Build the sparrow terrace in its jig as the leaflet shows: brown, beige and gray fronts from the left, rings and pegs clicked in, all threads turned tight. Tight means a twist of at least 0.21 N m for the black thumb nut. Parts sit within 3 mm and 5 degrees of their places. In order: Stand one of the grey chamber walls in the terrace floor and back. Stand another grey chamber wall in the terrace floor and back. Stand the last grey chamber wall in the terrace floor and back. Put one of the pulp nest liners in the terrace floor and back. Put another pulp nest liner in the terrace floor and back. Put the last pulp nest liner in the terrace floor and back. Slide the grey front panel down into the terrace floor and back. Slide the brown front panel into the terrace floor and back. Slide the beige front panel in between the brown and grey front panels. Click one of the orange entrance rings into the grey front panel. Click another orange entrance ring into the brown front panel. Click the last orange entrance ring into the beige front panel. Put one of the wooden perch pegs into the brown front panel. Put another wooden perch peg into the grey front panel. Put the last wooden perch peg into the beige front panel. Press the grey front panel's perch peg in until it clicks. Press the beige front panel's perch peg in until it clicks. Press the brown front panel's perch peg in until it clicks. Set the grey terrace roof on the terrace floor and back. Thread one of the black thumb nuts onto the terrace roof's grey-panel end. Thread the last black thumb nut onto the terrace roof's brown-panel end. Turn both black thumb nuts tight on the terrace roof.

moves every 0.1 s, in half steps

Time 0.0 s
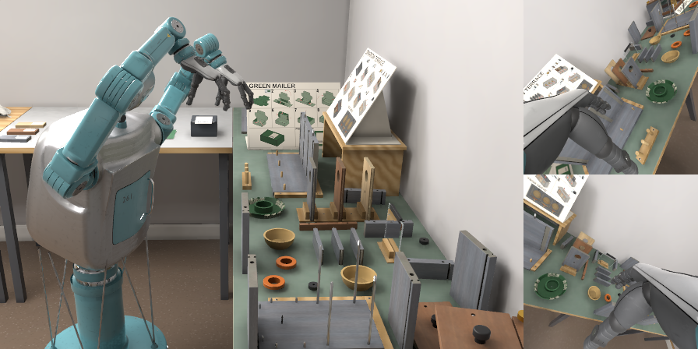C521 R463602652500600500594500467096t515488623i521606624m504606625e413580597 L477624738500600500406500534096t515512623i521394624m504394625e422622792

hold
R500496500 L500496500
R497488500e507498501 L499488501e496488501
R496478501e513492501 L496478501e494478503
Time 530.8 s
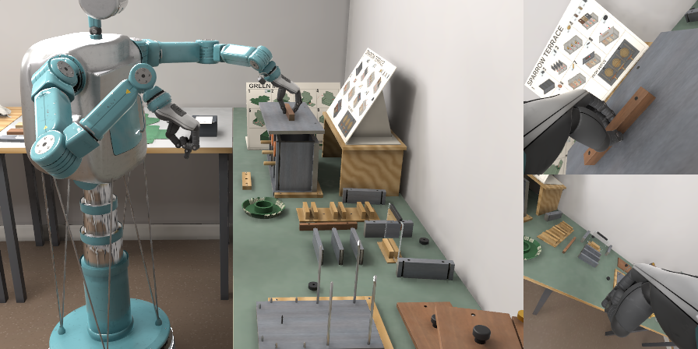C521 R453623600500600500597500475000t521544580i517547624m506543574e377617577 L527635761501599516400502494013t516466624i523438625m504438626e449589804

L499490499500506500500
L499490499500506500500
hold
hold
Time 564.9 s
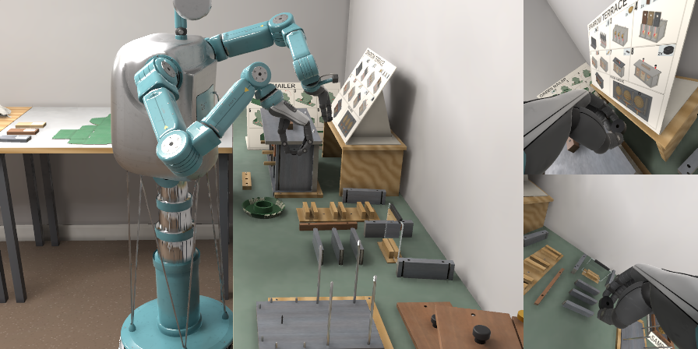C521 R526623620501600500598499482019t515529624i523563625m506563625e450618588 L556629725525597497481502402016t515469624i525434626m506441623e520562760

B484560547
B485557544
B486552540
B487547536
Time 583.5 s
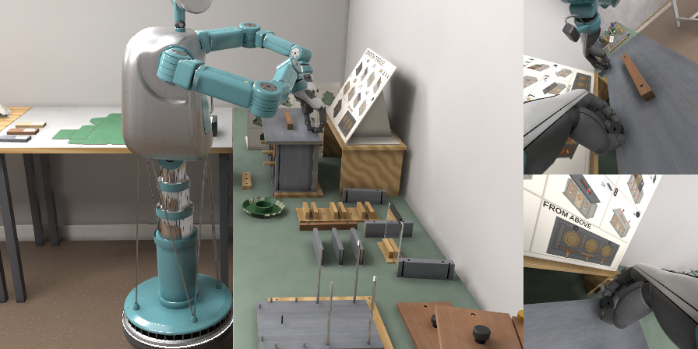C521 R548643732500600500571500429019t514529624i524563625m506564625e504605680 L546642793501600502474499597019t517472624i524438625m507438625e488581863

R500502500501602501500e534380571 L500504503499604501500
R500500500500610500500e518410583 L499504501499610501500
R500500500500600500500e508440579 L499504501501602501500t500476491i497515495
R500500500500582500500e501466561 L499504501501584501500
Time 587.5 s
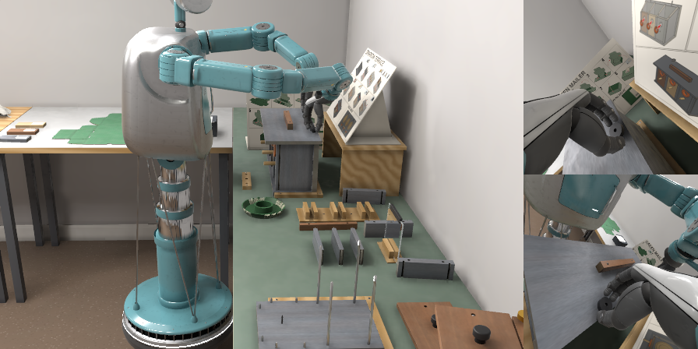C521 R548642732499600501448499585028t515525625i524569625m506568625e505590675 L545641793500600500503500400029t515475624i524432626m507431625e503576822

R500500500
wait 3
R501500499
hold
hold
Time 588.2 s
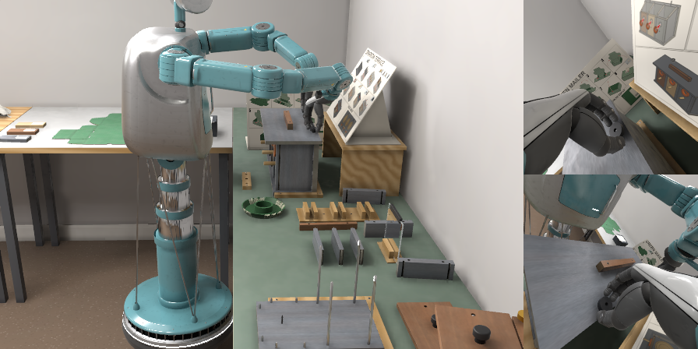C521 R548641731500600500448500585028t515525625i524569625m506568625e505590675 L545642793500600500502500400029t515475624i524432626m507431625e503576822

hold
Rt500505500i500497500m500496500 Lt500497500i500505500m499504500
R500502500t500506500i500496500m500495500 Lt500496500i500506500m499505500
Ri500496500m500495500 L501502499t500499500i500506500m500505500
R500502500t500500499i500496500m500499500 Lt500501500i500506500m500505500
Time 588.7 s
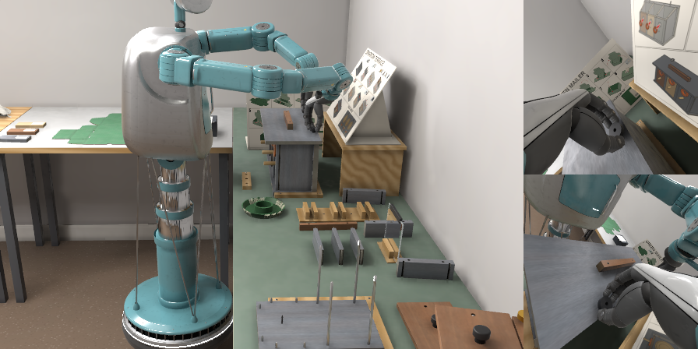C521 R548642731500600500448500585022t515528625i524566625m506565626e505590675 L546642793500600500502500400023t515474624i524436626m506435625e503576822

Rt500505499i500499500m500498499 Lt501499500i500503499m500501500
Rt501516495i499495498m500493497 Lt502486497i499507498m500505498
Rt503527491i499490497m500488495 Lt503475492i498511495m500509495
Rt503532488i498487496m500486494 Lt503470489i497515495m499513494
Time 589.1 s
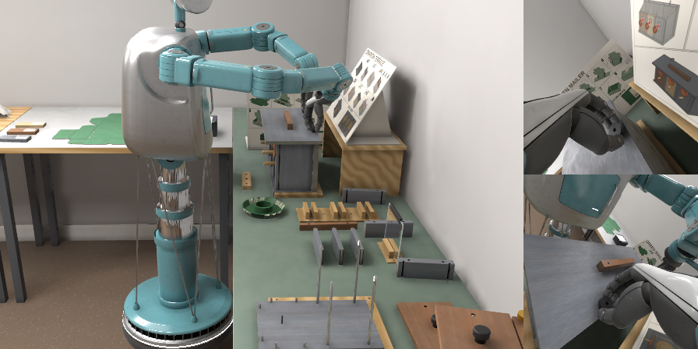C521 R548642731500600500448500585020t515529624i524564625m506564625e505590675 L546642793500600500502500400020t515472624i524438626m506437625e503576822

Ri498487496 Li497515494m499513494
R500502500t503529489m499486494 Li497516494m499514494
R500502500500508500500 L500502500500508500500
R500502500499532499500 L500502500500532500500t504472489
R500502500499562499500 L500502500500560500500
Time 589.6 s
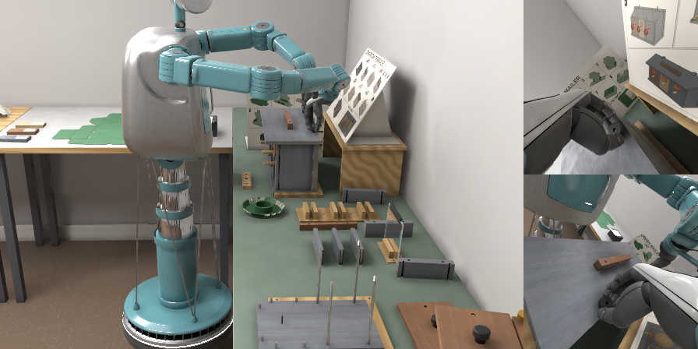C521 R548642731500600499461501592019t515530624i524564625m506564625e504590672 L546642793500600500487501401018t515471624i524438625m506437625e503576824

R500502500500590500500 L500502500500588500500e487468558
R500502500500602500500 L500502500500602500500
R501502499501598499500e466466438 L500502500501598501500
R501502499501588499500 L501502501501586501500
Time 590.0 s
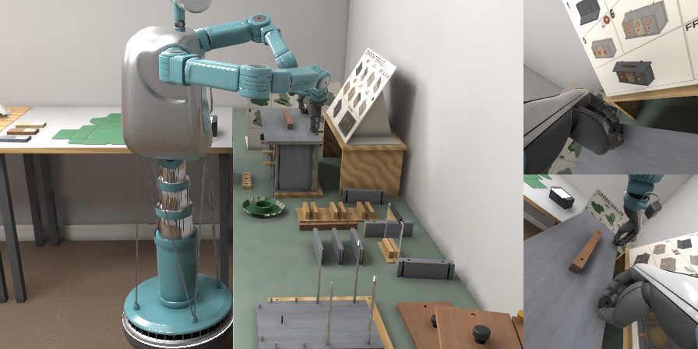C521 R548642731500600499529501596019t515530624i524564625m506564625e497586657 L545642792501600501427501432018t516471624i524438625m506437625e500570836

R501502499501582499500e487480479 L501502501499580501500e474486565
R500502500500578500500e492470489 L501502501499578501500
R501502501500576500500e499482499 L501502501500576500500
R503502500500580500500 L501502501500578500500
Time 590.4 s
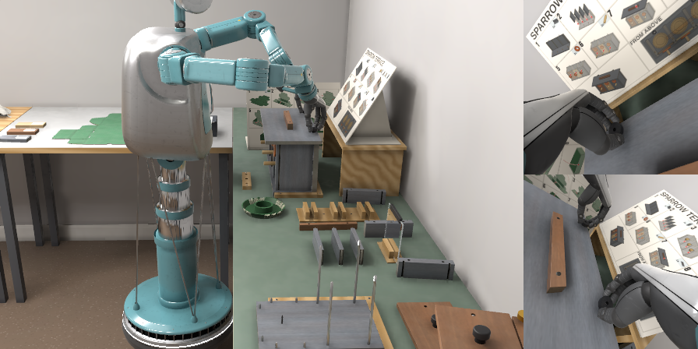C521 R548642731500600499575501566019t515530624i524564625m506564625e495581653 L545642792501600501402501482018t516471624i524438625m506438625e494568850

R503502500501588499500 L500502500501586501500
R503502500501594499500 L501502501500590503500e467502552
R503502500501588499500 L501502501500584503500e473488535
R504500499500576500500 L499502501499574501500t501472489
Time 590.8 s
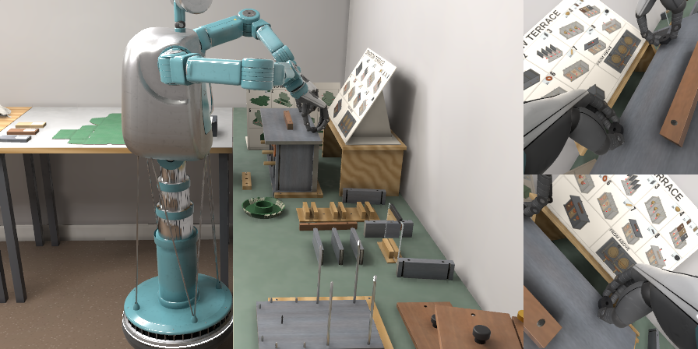C521 R548642731500600500599500516019t515530624i524564625m506564625e499582659 L545642792500600501407500536018t516471624i524438625m506438625e488567860

R504500499500570500500 L500502500500570500500
R504502499499570499500e527500555 L501502501500566500500
R504500499499568499500 L501502501501564501500e500538514
R504500499499566501500 L503502500501564501500e504564513
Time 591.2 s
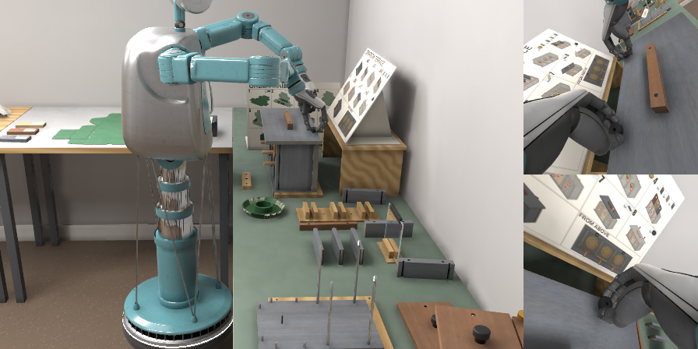C521 R548642731500600500595500468019t515530624i524564625m506563625e504582670 L545642792501600501434500575018t515471624i524438625m506437625e487570863

R504502499499568501500 L503502500500568500500e507580507
R503502497499580501500e520504568 L503502500500580500500e517592489
R503502497499594501500e518482583 L501502501500592500500
R503502497499604501500e514464596 L501502501501604501500
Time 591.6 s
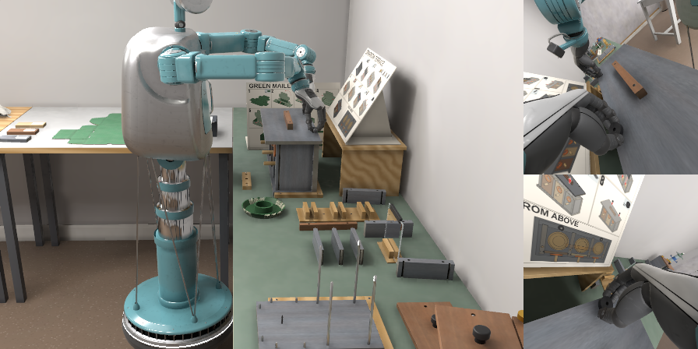C521 R548642732500600500555501417019t514530624i524564625m506563625e508581684 L545642793500600500494500600018t515471624i524438625m506437625e490587861

R503500497497610500500e506468593 L503502500501610501500
R503500497499600499500e503490579 L503500500500600500500
R503500497500582500500e498492561 L503500500501582499500
R500500497500552500500 L501500499501550499500
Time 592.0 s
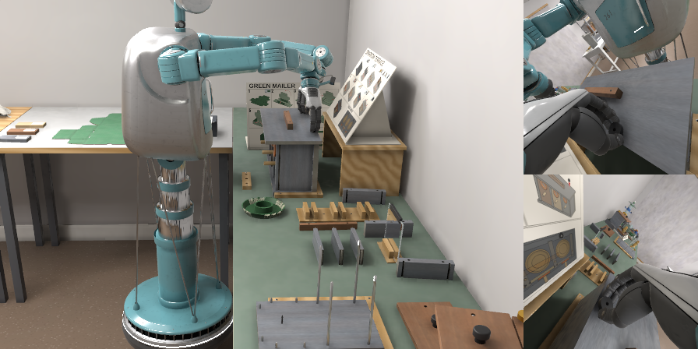C521 R548642732500600500494500400019t514530624i524563625m506564625e509577700 L545642793500600499556500583018t515471624i524438625m506437625e499590844

Rt505530488 L501500499503520500500
hold
R500500497500502503500
L501500499501500499500
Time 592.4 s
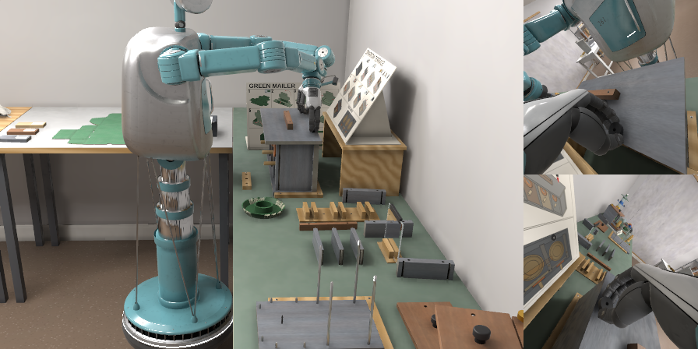C521 R548642732501600500489500401019t514530624i524563625m506564625e508577702 L545642793500600500559500581018t515471624i524438625m506437625e500589840

hold
Rt503519494i499492498m500492497 Lt501483495i498510497m500508497
Rt500503500i500499500m500498500 Lt500497500i500502500m500501500
Rt500499500i500501500m500501500 L503498500t500501500i500499500m500499500
R501498499t500499500i500502500m500502500 Lt500501500i500499500m500499500
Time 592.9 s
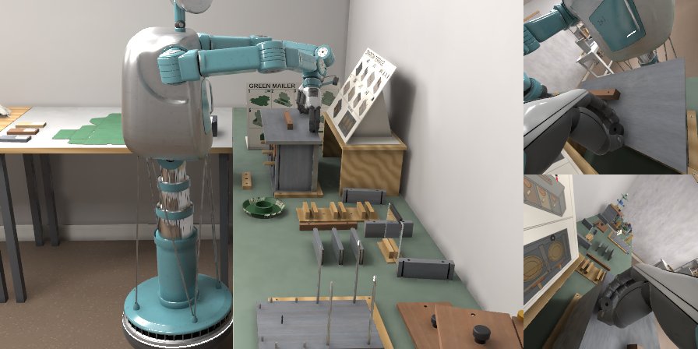C521 R548642731500600499489499401023t514527625i524564625m506564625e508577702 L545642793500600500559500581022t515473624i525436626m506436625e500589840

Rt500499500i500503500m500502500 Lt500501499i500498499m500498499
R500500500i500503500m500503500 Lt500502499i500498499m500498499
Rt501498499m500503500 Lt500503500i499497500m500497500
Rm500502500 Lt500502500i499498500m500498500
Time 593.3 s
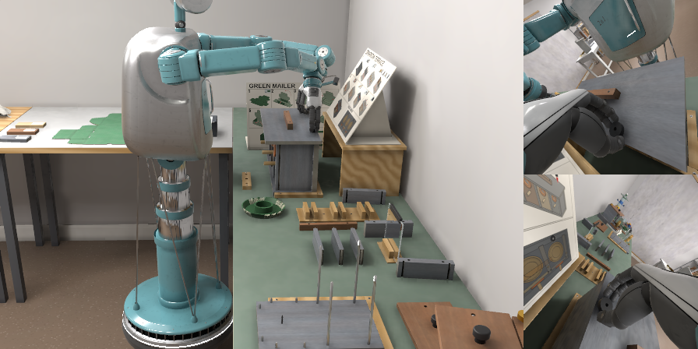C521 R548642731500600500489499401028t514525625i524567625m506568625e508577702 L546642793500600500559499581027t515475624i524433625m506433625e500589840

Lm500499500
Rt500499500 Li500499500
Lt500499500
Rt501500500
R500500500500490500500t501501500 L499500499500490500500t500499501m501499501
R500500500500464500500i500501500 L500500500500464500500
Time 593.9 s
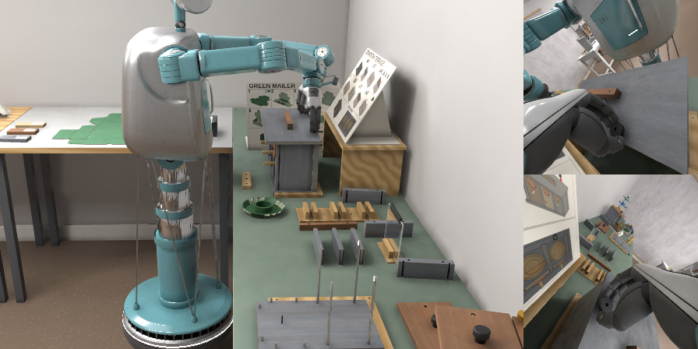C521 R548642731500600500494500400029t515524624i524568625m506568625e508577702 L546642792500600501555499584028t515475624i524432626m506432625e500589841

R500500500500436500500e497472463 L500500503500436500500
R500498500500410500500 L499500501499410499500
R500498500500396500500e492462432 L500500500499396499500
R499500499501396501500 L499500499499396499500
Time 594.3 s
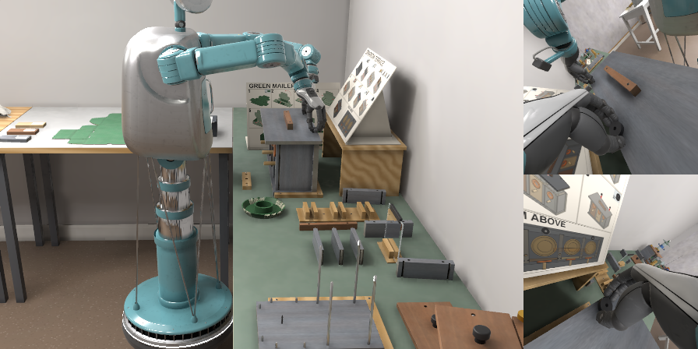C521 R549642731500600499557499418029t515525624i524568625m506568625e507570691 L546642793500600502492499600028t515474625i524432626m507431626e492588858

R499500499501404501500e483474429 L499500499499402499500
R500500500500414500500 L499500499497412500500e473456535
R500500500500422500500 L500500500497422500500
R500500500500426500500 L500498500497426500500
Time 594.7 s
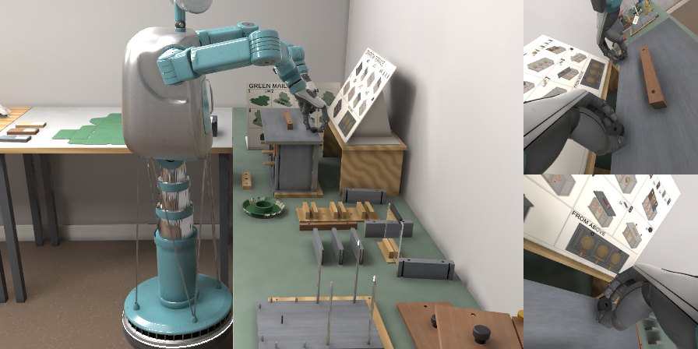C521 R548642731500600499594500466029t515525624i524568625m506568625e504566677 L545642793500600501436499577028t515474625i524432626m507431626e486580866

R499502499501426501500 L499502499499424501500e501464493
R501500499501424501500 L501500499500422500500
R501500499500422500500e475504443 L503498500500420500500
R500500500500420500500 L503498500499418499500
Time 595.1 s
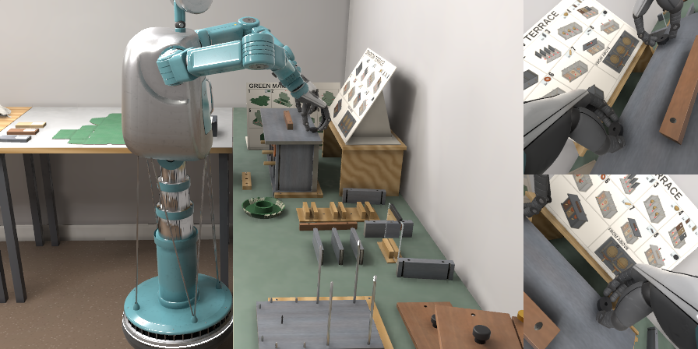C521 R548642731500600499598500522029t515525624i524568625m506568625e499566664 L545642793500600501405499531028t515474625i524432626m507431626e488575863

R500500500500418503500e477488466 L503498500500416497500
R501500499500420503500 L501500499500418497500
R500500500500426500500 L500500500499424499500
R500500500501432499500 L500500500500432500500e528500449
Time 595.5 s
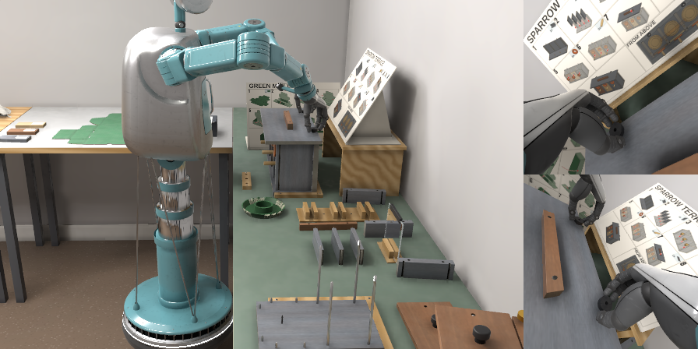C521 R548642731499600499576501565029t515525624i524568625m506568625e495565658 L546642793501600500402501481028t515475625i524432626m507431626e494576854

R501500501500436500500e501552479 L500500500500436500500
R503500500500432500500e506584480 L501500499500432500500
R500502500500424500500e510596493 L501500499500426500500
R500500500500418500500e516588516 L500500500500420500500
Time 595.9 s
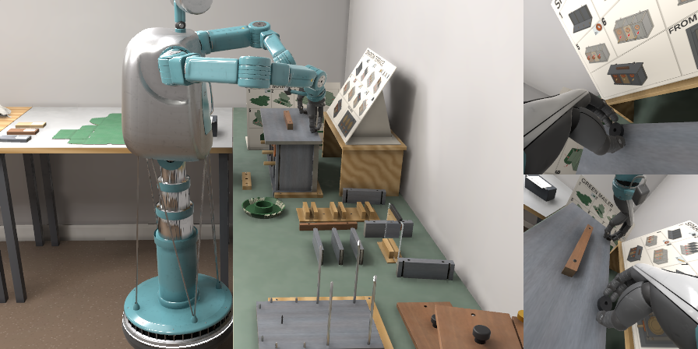C521 R549642731500600499529501596029t515525624i524568625m506568625e496580655 L546642793500600500428500431028t515475625i524432626m507431626e499577843

R500500500500406500500 L500500500500408500500e523504421
R499502501500396500500 L500502500500398500500e520504415
R499500501500402500500 L500502500500404500500e513498425
R501498501500418500500 L500500500501422499500e507496439
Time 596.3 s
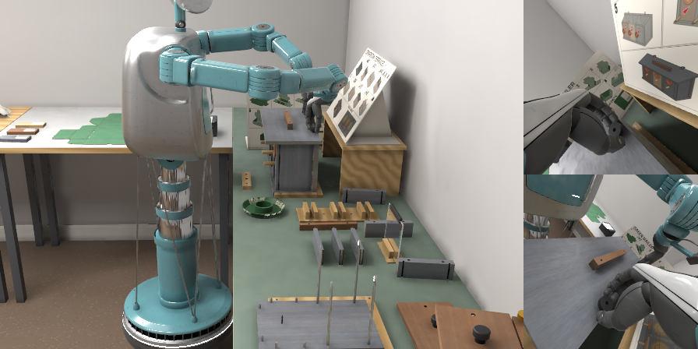C521 R548642731500600500461500592029t515525624i524568625m506568625e503589668 L546642793500600500488500401028t515475625i524432626m507431626e503577827

R500498500500450500500 L500498500501452499500
R499498501500480500500 L500498500e501498484
L500500500500496500500e500494494
R500500500
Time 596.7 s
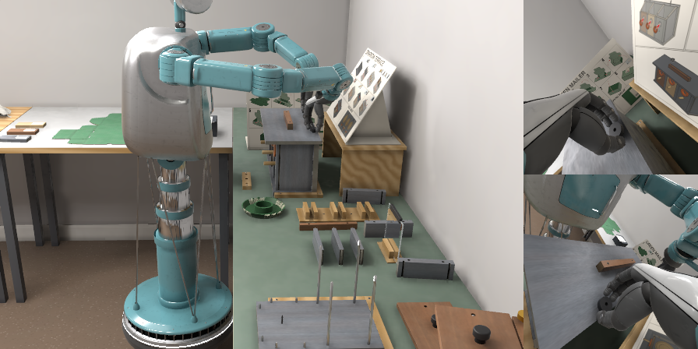C521 R548642731499600500448499585029t515525624i524568625m506568625e506590675 L546642793500600501503501400028t515475625i524432626m507431626e503577822

hold
Rt500504500i500496500m500495500 Lt500494500i500505500m500505500
R501502499t500505500 Lm500506500
Ri500495500m500495500 Lt500499500i500506500m500506500
Rt500499500i499500500m500499499 Lt500496499i500502500m500503499
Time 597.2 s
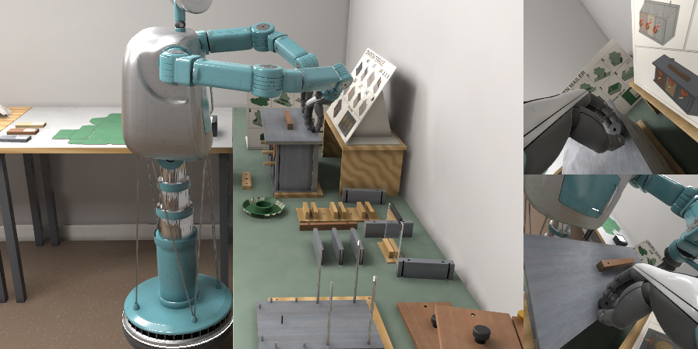C521 R548642731500600500448500585023t515528624i524566625m506565626e506590675 L546642793500600501503501400023t515473625i524435626m507435626e503577822

Rt501509498i499496499m500495498 Lt501484496i499507498m499507497
Rt502520493i499491497m500490495 Lt503472491i498511496m499511495
Rt503530489i498486495m500486494 Lt504467487i497514494m499514493
Rt503527490m500486494 Lt504469487
